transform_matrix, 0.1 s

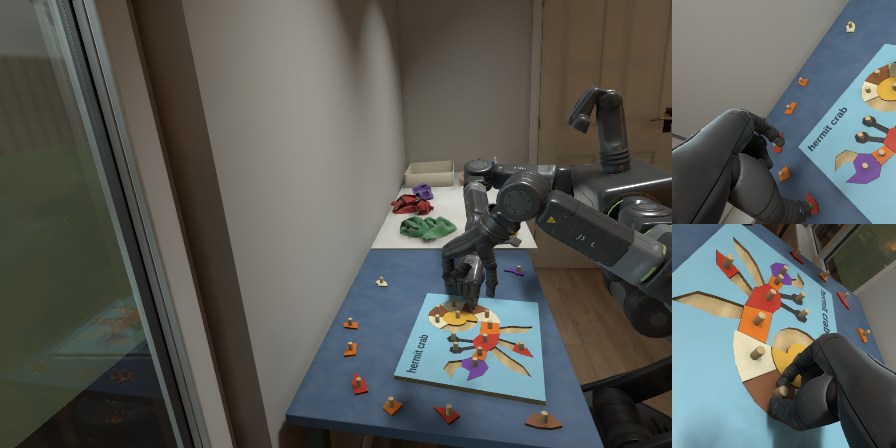R 413 114 27, 2 3 -100, 33 94 3, 2, tips 15 36 124, 16 61 126, 7 45 63, -10 42 56, -22 42 51. L 431 442 250, -1 0 -100, -90 43 0, 47, tips 15 -3 125, 15 -88 125, 6 -43 75, -10 -40 67, -22 -39 60. Base. Camera 441 1207 639, 29 -91 -30, -96 -27 -11
right matrix: -0.943 0.333 0.018 0.413 0.334 0.942 0.026 0.114 -0.008 0.031 -0.999 0.027; gripper: 0.002; thumb: 0.015 0.036 0.124; index: 0.016 0.061 0.126; middle: 0.007 0.045 0.063; ring: -0.010 0.042 0.056; little: -0.022 0.042 0.051
left matrix: -0.432 -0.902 -0.005 0.431 -0.902 0.432 0.000 0.442 0.003 0.005 -1.000 0.250; gripper: 0.047; thumb: 0.015 -0.003 0.125; index: 0.015 -0.088 0.125; middle: 0.006 -0.043 0.075; ring: -0.010 -0.040 0.067; little: -0.022 -0.039 0.060
base: 0.000 0.000 0.000

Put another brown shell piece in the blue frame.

right matrix: -0.943 0.333 0.017 0.412 0.334 0.942 0.026 0.114 -0.008 0.030 -1.000 0.031; gripper: 0.008; thumb: 0.015 0.030 0.124; index: 0.015 0.065 0.125; middle: 0.007 0.044 0.064; ring: -0.010 0.042 0.058; little: -0.022 0.041 0.052
left matrix: -0.689 -0.725 0.003 0.447 -0.725 0.689 0.001 0.471 -0.003 -0.001 -1.000 0.209; gripper: 0.032; thumb: 0.015 -0.015 0.125; index: 0.015 -0.077 0.125; little: -0.021 -0.039 0.059
